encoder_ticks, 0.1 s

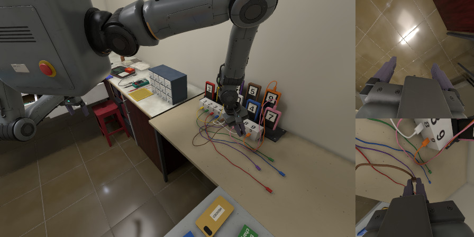R joints 18 107 -78 113 -35 -27 77, 143 -663 133, -5 -40 -91, 36 -86 36, 11. L joints -31 -2 8 129 14 -98 -22, 247 305 85, 0 0 -100, 0 -100 0, 94. Torso joints 487. Base. Camera -455 -503 672, 76 18 -62, 19 -98 -5
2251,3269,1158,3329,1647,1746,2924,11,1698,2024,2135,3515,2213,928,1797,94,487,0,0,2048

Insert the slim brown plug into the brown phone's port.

2296,3299,1177,3337,1642,1790,2995,0,1698,2024,2135,3514,2213,929,1797,94,487,0,0,2048
